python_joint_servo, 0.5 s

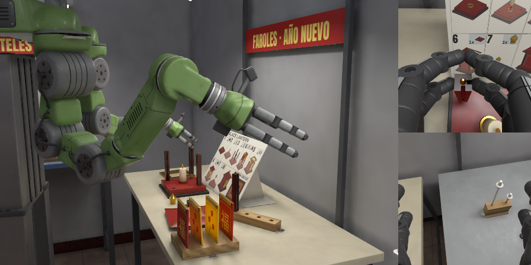R joints 46 -17 80 74 72 -106 94, 545 -448 438, 87 0 -50, 0 -100 1, 126, tips 18 -74 147, 18 74 147, -18 74 147, -18 -74 147. L joints 61 4 56 43 64 -85 61, 505 646 217, 75 11 -65, 15 -99 0, 0, tips 18 6 146, 18 -7 146, -18 -18 147, -18 15 146. Torso joints 784. Base. Camera 267 -1170 576, 15 98 -17, 99 -15 -2
right.servo_j([0.797, -0.290, 1.389, 1.297, 1.254, -1.851, 1.645])
right.gripper.move(0.126)
right.move_thumb(0.018, -0.074, 0.147)
right.move_index(0.018, 0.074, 0.147)
right.move_middle(-0.018, 0.074, 0.147)
right.move_ring(-0.018, -0.074, 0.147)
left.servo_j([1.062, 0.066, 0.975, 0.752, 1.119, -1.485, 1.056])
left.gripper.move(0.000)
left.move_thumb(0.018, 0.006, 0.146)
left.move_index(0.018, -0.007, 0.146)
left.move_middle(-0.018, -0.018, 0.147)
left.move_ring(-0.018, 0.015, 0.146)
torso.move(0.784)
base.move(0.000, 0.000, 0.000)

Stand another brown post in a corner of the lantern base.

left.servo_j([1.062, 0.069, 0.955, 0.748, 1.115, -1.464, 1.034])
left.move_thumb(0.018, 0.004, 0.145)
left.move_index(0.018, -0.004, 0.144)
left.move_middle(-0.018, -0.013, 0.145)
left.move_ring(-0.018, 0.010, 0.145)
